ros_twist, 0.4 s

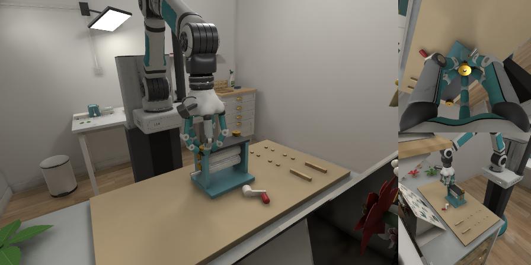R 588 -59 162, 0 0 -100, -95 32 0, 32, tips 0 -24 147, 23 -8 147, 14 19 146, -14 19 147, -22 -7 147. Base. Camera 1000 -302 373, -82 46 -34, 50 86 -6

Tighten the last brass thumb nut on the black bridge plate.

twist: {linear: {x: 0.000, y: -0.002, z: 0.000}, angular: {x: 0.01, y: -0.02, z: -0.05}}
gripper: {position: 0.026}
thumb: {thumb_x: 0.000, thumb_y: 0.008, thumb_z: 0.000}
index: {index_x: -0.009, index_y: 0.005, index_z: 0.002}
middle: {middle_x: -0.004, middle_y: -0.008, middle_z: 0.000}
ring: {ring_x: 0.006, ring_y: -0.010, ring_z: 0.000}
little: {little_x: 0.010, little_y: 0.002, little_z: 0.000}
cmd_vel: {linear: {x: 0.000, y: 0.000}, angular: {z: 0.000}}
